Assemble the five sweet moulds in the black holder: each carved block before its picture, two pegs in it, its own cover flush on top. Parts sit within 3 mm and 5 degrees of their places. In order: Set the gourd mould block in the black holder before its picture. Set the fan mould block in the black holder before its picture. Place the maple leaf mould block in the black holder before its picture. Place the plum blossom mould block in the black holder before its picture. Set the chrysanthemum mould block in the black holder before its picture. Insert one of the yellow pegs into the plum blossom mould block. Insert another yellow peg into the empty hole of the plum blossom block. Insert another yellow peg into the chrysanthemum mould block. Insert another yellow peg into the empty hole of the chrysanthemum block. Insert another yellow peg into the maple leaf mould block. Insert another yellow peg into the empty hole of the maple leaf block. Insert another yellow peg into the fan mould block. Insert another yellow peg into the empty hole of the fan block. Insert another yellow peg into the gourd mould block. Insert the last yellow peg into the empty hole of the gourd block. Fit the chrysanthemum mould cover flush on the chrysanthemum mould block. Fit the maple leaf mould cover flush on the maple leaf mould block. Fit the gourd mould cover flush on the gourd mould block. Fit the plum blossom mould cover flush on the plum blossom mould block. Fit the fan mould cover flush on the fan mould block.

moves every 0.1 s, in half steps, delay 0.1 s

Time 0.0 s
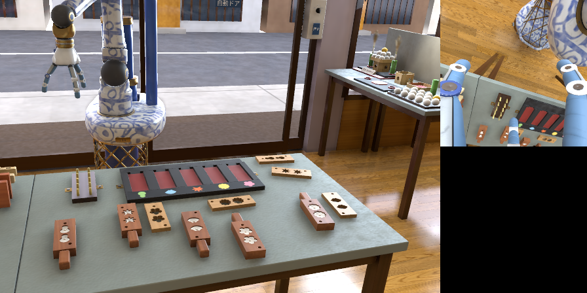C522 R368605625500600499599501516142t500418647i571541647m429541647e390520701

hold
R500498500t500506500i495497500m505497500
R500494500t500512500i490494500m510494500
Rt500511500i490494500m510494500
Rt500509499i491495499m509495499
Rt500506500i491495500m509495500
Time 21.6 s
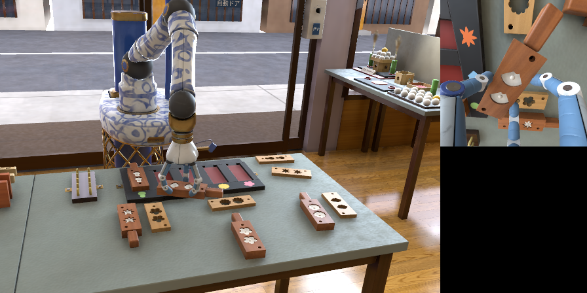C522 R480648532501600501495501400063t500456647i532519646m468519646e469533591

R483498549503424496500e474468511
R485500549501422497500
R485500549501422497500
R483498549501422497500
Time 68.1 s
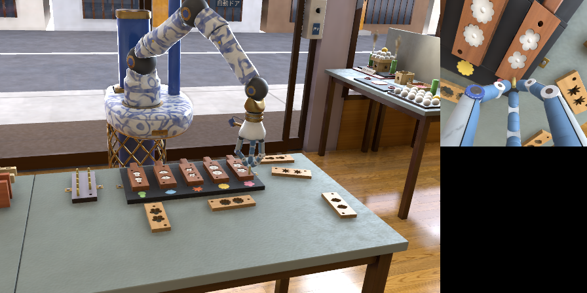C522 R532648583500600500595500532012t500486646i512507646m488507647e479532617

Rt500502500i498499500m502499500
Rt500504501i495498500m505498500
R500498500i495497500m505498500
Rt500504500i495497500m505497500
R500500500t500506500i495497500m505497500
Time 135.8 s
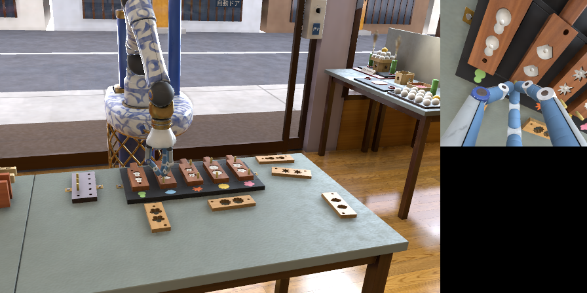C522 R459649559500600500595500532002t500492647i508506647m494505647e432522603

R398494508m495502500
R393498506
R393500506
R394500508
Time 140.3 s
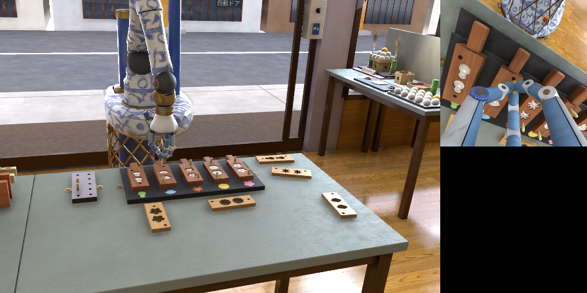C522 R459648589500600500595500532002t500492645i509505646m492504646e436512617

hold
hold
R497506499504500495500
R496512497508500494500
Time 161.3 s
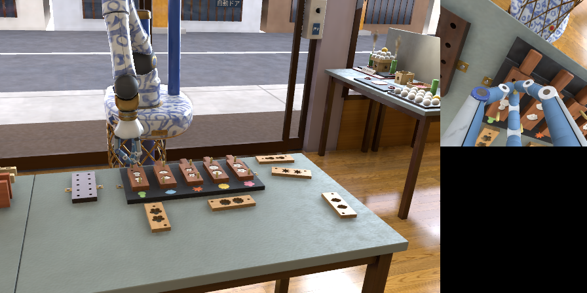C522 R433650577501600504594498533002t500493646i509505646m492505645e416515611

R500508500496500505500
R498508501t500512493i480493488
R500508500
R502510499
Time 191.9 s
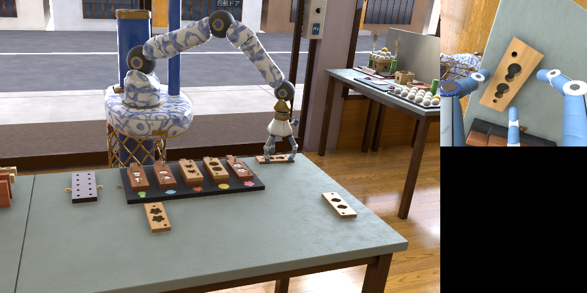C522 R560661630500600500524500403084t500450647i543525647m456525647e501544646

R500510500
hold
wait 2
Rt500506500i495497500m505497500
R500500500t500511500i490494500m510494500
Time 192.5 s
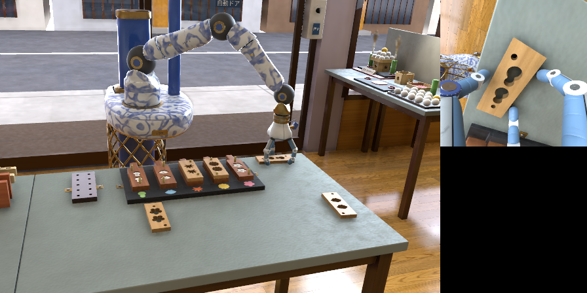C522 R560663630500600500524500403084t500450647i543525647m456525647e502546646

Rt500512500i490494500m510494500
Rt500511500i490494500m510494500
Rt500502499i498498499m501498499
Rt500506498i495495498m504495498
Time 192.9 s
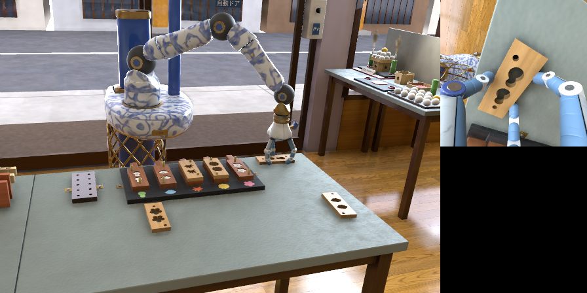C522 R560663630500600500524500403068t500458647i535522647m465522647e502546646

Rt500509497i492492497m507493497
Ri492493498m509494498
R500494500t500512498i491493498m510493498
R500482500i493493498m507493499
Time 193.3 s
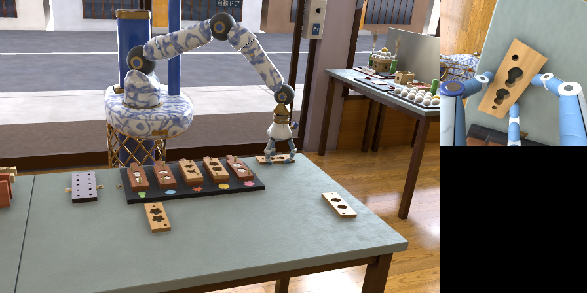C522 R560663630500600500524500403064t500457646i532521646m468521646e502546646

R495460498500498500500m504493499
R486438494
R466432482500496500500t500511498i496492498m503492499
R438444467500490500500
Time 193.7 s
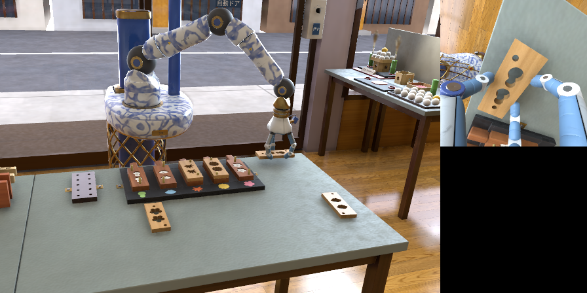C522 R559656629500600500525500403061t500457647i530521646m470521646e499540646

R416464456501482502500
R406484450499474503500i497491499
R404496449499464503500
R403498447501456502500
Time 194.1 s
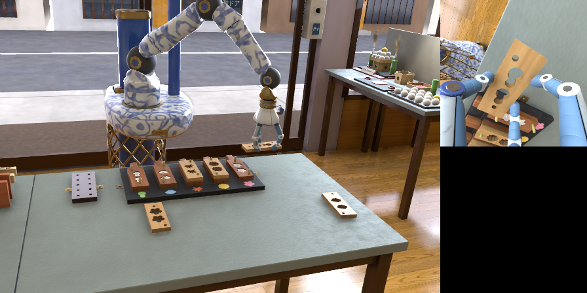C522 R544648621500600500537500407061t500457647i530520646m470520646e488528641

R403498447501454502500m502492499
R404500449500452500500
R402500450500450500500
R404500449501450502500i498491499
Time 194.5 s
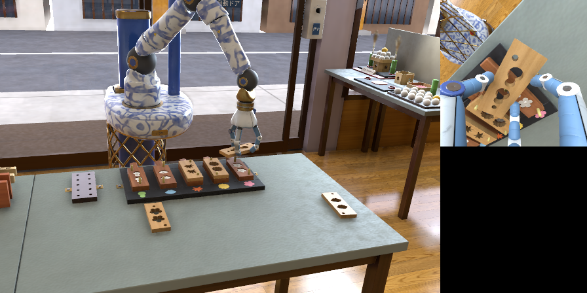C522 R523647609501600500565499424061t500457647i530520646m470520646e477521632

R405500448501450502500
R404500449501450502500
R402498450501448502500m501491499
R404500449501448502500
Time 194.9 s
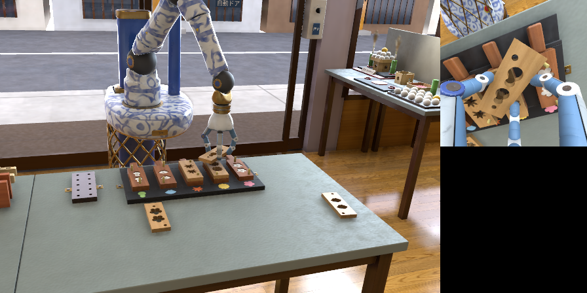C522 R503647598500600500588500453061t500457647i530520646m470520646e464517623

R404500449500450500500
R401500448500450500500i499491499
R403498447500450500500
R405500448501450502500
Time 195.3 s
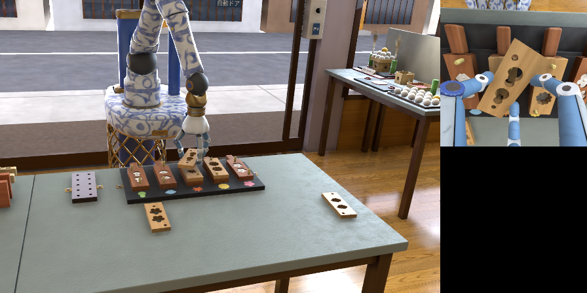C522 R485647589501600500599499483061t500456647i530520646m469519646e450515616

R404500449499454503500
R404500449498462501500
R407500451500470500500
R413500453500476500500
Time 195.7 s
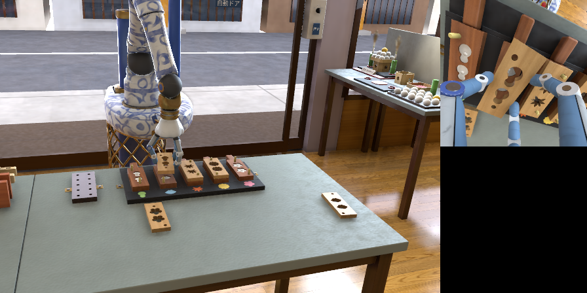C522 R462647576500600500598500521061t500456647i531519646m469519646e435515611

R429500463500484500500
R454502477
R476502488
R490502494499500503500
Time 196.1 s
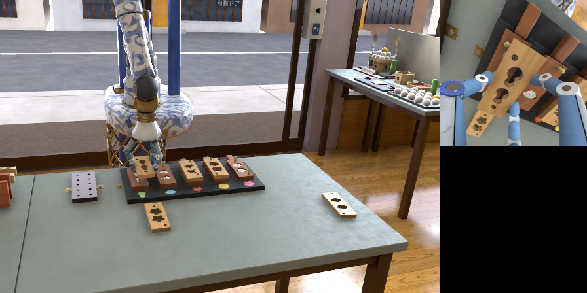C522 R447648568501600500595499532061t500456647i531519646m469519646e424517608

hold
R500500500
hold
hold
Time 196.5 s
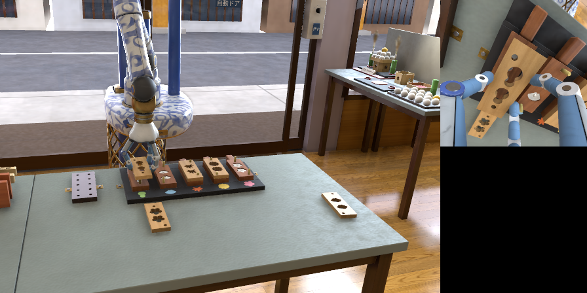C522 R446648567500600500595500533061t500456647i531519646m469519646e424518608

R495502503
R489504506498500501500
R488506506496500502500
R489508506
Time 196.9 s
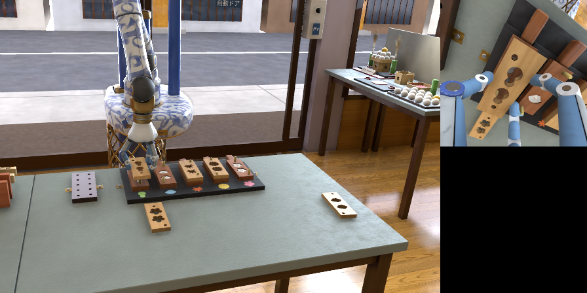C522 R445649568500600499595501532061t500456647i531519646m469519646e424517608

R493508504498502501500
R498508501
R500506500
R500506500
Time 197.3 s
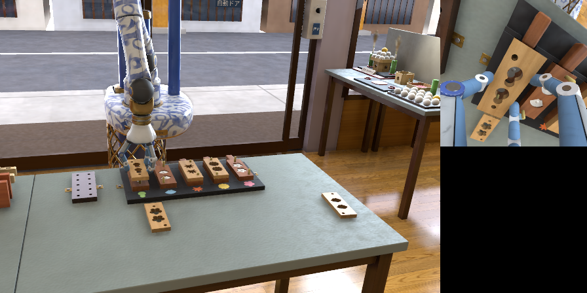C522 R443650569499600498595502532061t500456647i531519646m469519646e425518607

R500504500
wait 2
R500500500
Rt500518496i496489497m503490498
R500506500t500524494i487484494m512485495
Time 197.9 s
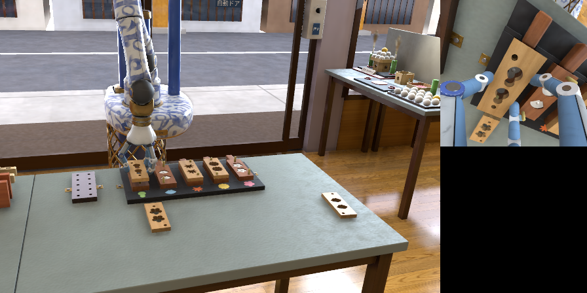C522 R444651569499600498595502532061t500456647i531519646m469519646e425518607

R500510500499498498500t500526492i485482492m515483492
R500514500m514483493
R500518500t500524494i481487492m519488492
R500520500497500504500m517488493
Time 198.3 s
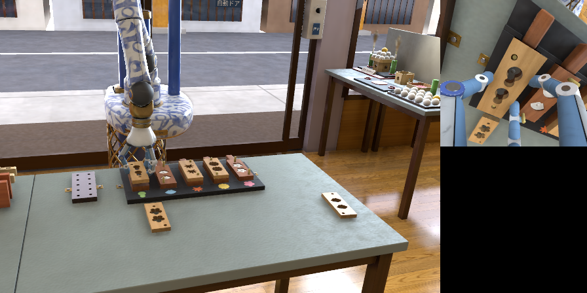C522 R444653569500600497595501532057t500456647i528518645m472518645e425519606

R500518500497500506500i485487493m513488494
R502512499498500505500
hold
hold
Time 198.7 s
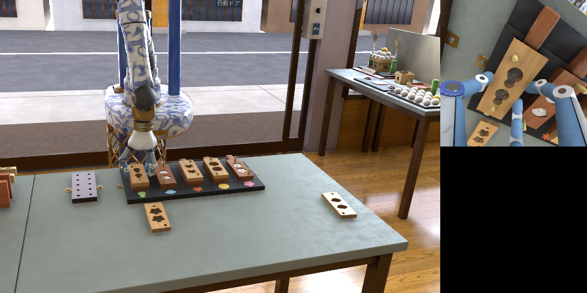C522 R444656569496600496594505532048t500457646i518519642m482519643e429520604

R500504500t500518496i494493497m506493497
R500502500t500506499i498497499m502497499
Rt500499500i501500500m499500500
R500498500t500498500i502500500m498500500
R500488500t500498500i502500500m498500500
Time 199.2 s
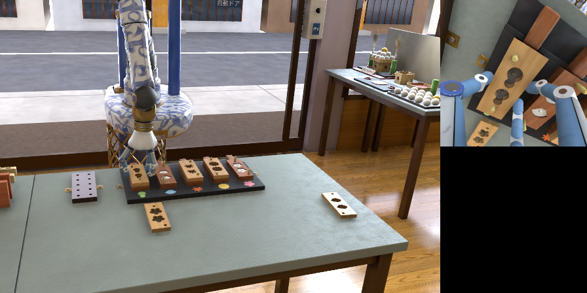C522 R444656569496600496594505533050t500455647i518520642m481520643e430520604

R499476498t500498500i503500500m497501500
R504464491t500495500i509503501m492502501
R511460478t500491500i519506503m481506503
R523468452t500493500i520505503m481505503
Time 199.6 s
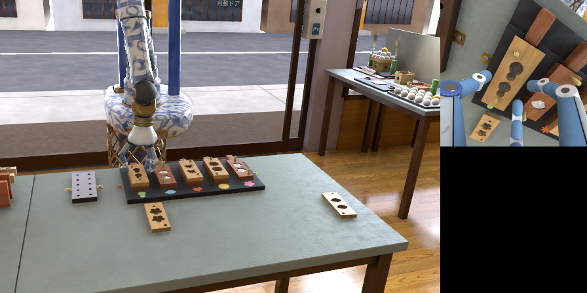C522 R444651567496600496594505532059t500451647i523521643m476521643e428518607

R534482426502500499500t500498500i515503502m485503502
R542492411t500502500i508501501m492501501
R543496405503500496500t500504500i504500501m496500501
R543498405i503500501
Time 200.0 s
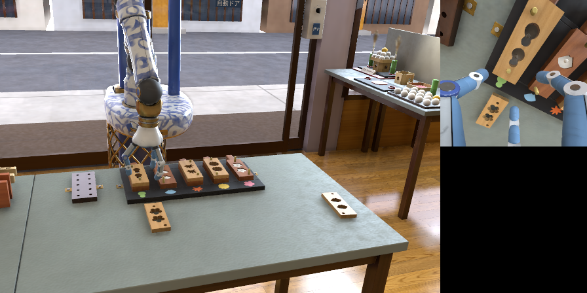C522 R452647552497600497595504532084t500447647i541525646m459525646e428522603

R542500404501500497500
R545504405501500497500m499500500
R544508407501500497500
R540518416
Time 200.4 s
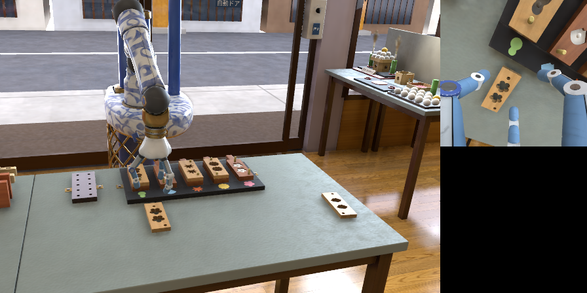C522 R461647532499600500595501532084t500450647i543525647m457525647e431534592

R533528429499498498500
R520530456
R509526478
R503516494
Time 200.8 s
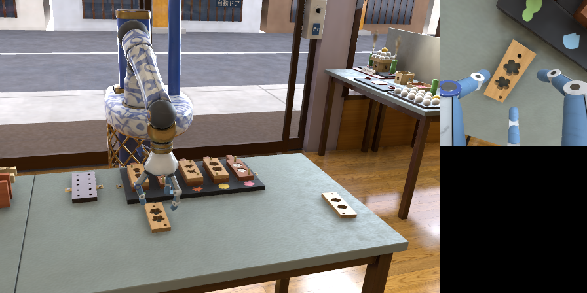C522 R467653519500600501594500533085t500450647i544525647m457525647e435550584

R502508499
hold
hold
hold
R498508501
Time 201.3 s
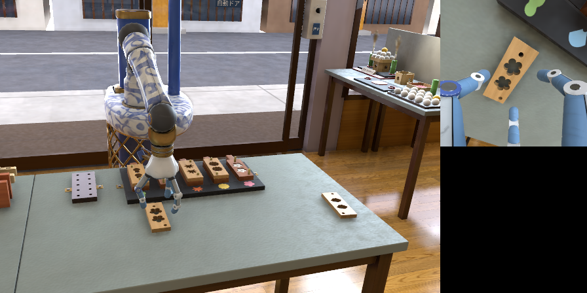C522 R467654519500600500594500533085t500450647i544525647m457525647e436551583

R498520501500502500500
R497534499
R499540498
R500536500
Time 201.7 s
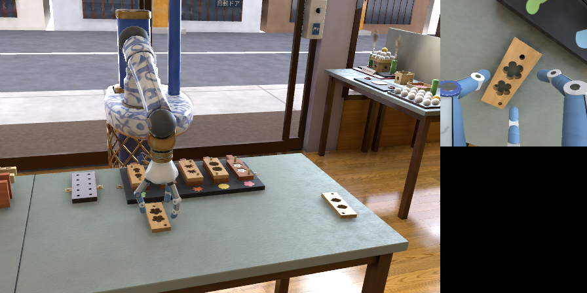C522 R467659519500600500595500532085t500450647i544525647m457525647e436554583

R500524500
hold
hold
hold
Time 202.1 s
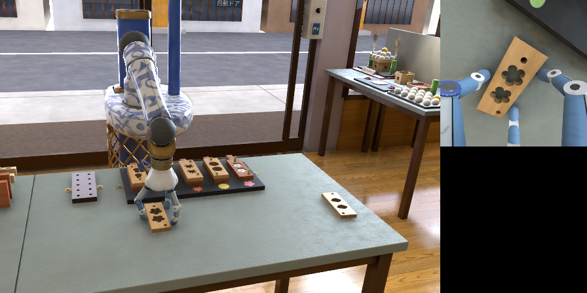C522 R467663519500600500595500532085t500450647i544525647m457525647e437557581

R500502500t500506500i495497500m505497500
R500504500t500511500i490494500m510494500
Rt500512500i490494500m510494500
R498506501t500511500i490494500m510494500
Rt500502499i498499499m502499499
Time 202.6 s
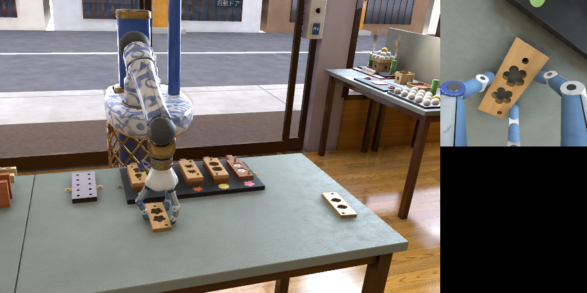C522 R467663519500600500595500532071t500458647i538522647m463522647e437557581

Rt500505499i494496499m505496499
Rt500508498i490493498m510493498
R500502500t500509498i489492498
R500492500t500511498i489492498m511492498
R501476502t500512497i493492498m508492498
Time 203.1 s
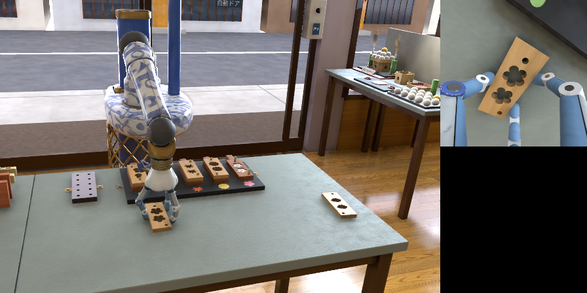C522 R467664519500600500595500532064t500458647i532521646m467522646e437557581

R505446509t500511498i496492499m505492499
R515428519m504492499
R536432542
R556450568i497491498m503491498
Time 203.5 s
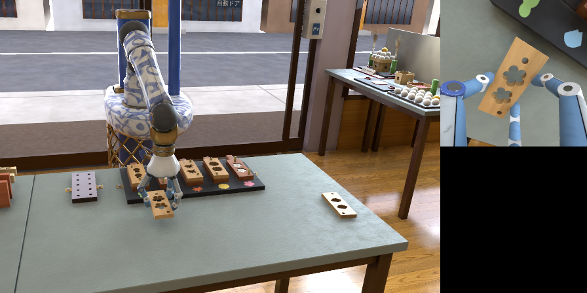C522 R469652522500600499595500532062t500458647i531521646m469521646e436550584

R567472582
R570488588
R572496587i498491499m502491499
R573498588
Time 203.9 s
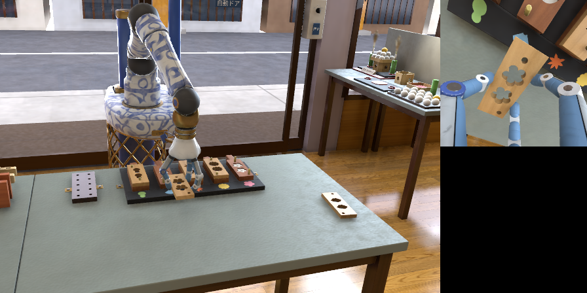C522 R483647539500600499595500532062t500457647i531520646m469520646e442538592

R573500588
R570500588
R570500588i499491499m501491499
R572500587
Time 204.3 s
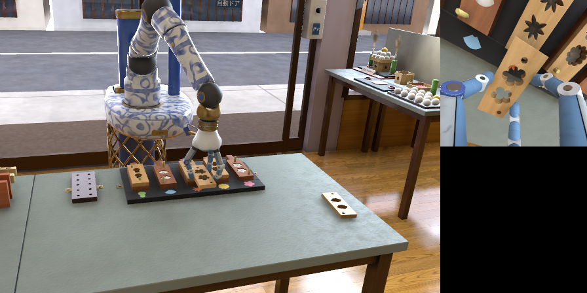C522 R498647557500600499595500532063t500457647i532520646m469520646e451531599

R573498588
R572498587500502500500
R573500588
R573500588
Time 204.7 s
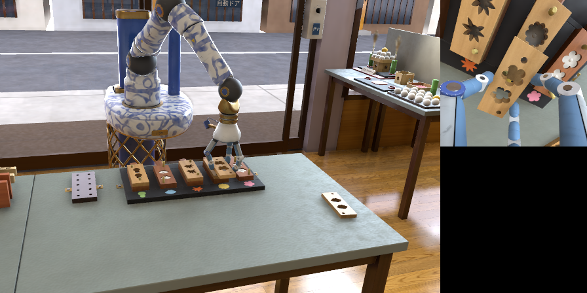C522 R513647576500600499595500531063t500457647i532519646m468520646e461528606

R567500582
R561500574
R544502554
R526502534
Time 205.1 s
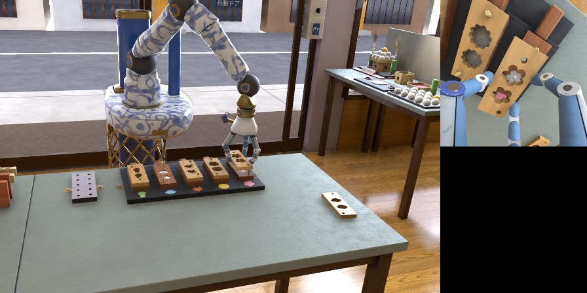C522 R527647593500600499595500531063t500457647i532519646m468520646e470528614

R512502514
R505502506
hold
hold
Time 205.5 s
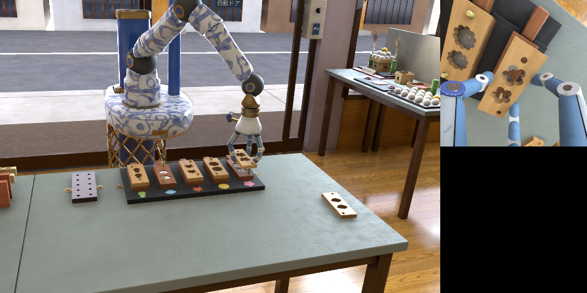C522 R529648596500600500595500531063t500457647i532519646m468520646e473529615

hold
R495502503
R491506505
R491508505
R493508504500502500500
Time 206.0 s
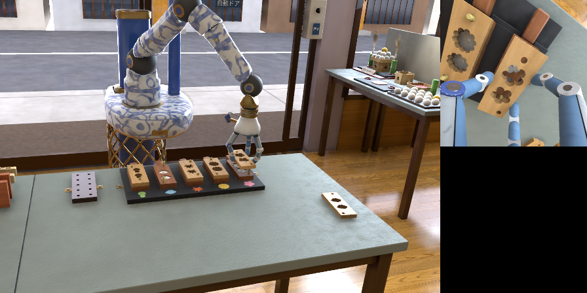C522 R528649597500600500595500531063t500457647i532519646m468520646e473529615

R495508503
R498508501
R500508500
R500508500
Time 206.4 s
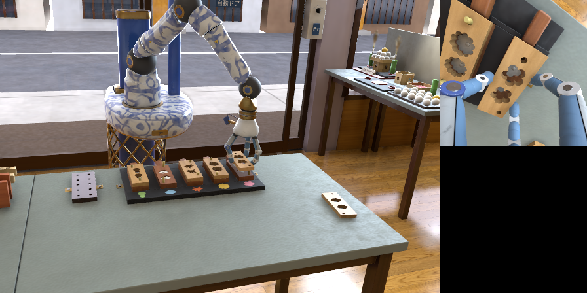C522 R527651597500600500595500531063t500457647i532519646m468520646e473529615

hold
hold
hold
R500504500t500521494i493487496m508487496
R500510500t500527492i486483493m514482493
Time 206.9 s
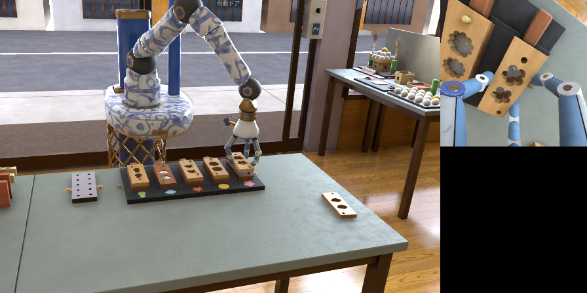C522 R527652597500600500595500531063t500456647i532519646m468520646e474530615

R500516500m514482493
R500518500499500503500t500524493i487483494
R500518500498500505500m512482494
R500516500498500505500
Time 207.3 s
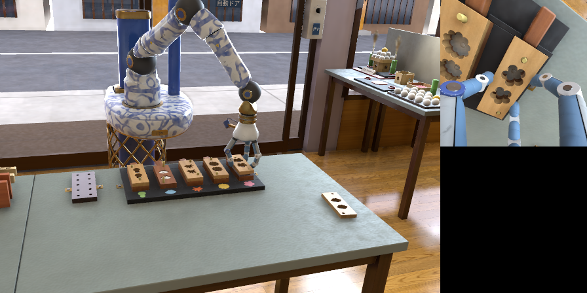C522 R527655597499600500595501531059t500457647i530518645m471519645e475531615

R498512501498500505500t500525493i490483495m508483495
R498510501
Ri492483495m507482495
hold
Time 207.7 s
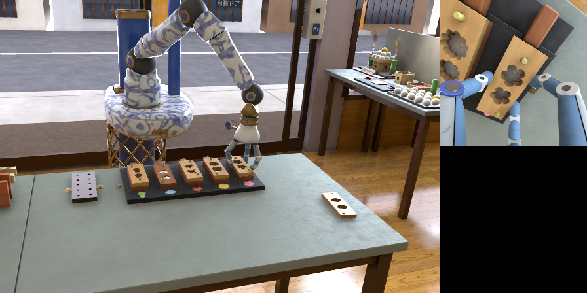C522 R527656597496600498595505531058t500456647i528518645m472518645e478533615

Rt500519495i493491497m508490497
R498504501t500507499i498496499m502495499
Rt500499500i501500500m499500500
R498500501i502500500m498500500
R498498501t500498500i502500500m498500500
R500492500t500498500i503500500m498501500
R500484500502500499500t500498500i504501500m497501500
R497476499502500495500t500498500m497501500
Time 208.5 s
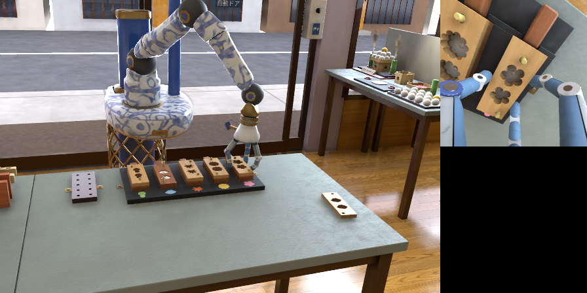C522 R527656597496600498595505531062t500453647i529519645m471520645e477533615

R497474499503500492500t500499500i503501500m497501500
R497482499t500501500i505502501m494502501
R500492500501500497500t500503500i505502501
Rt500504500i505502501m495501501
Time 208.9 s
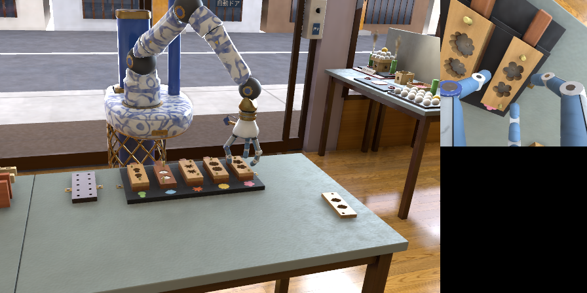C522 R527651597499600500595501531069t500451647i534520645m466521645e474529615

R500500500i503501501
Rt500502500i498499501m502498501
R497500499t500507500i492496501m507496501
R495500498500498500500t500512500i490494500m510494500
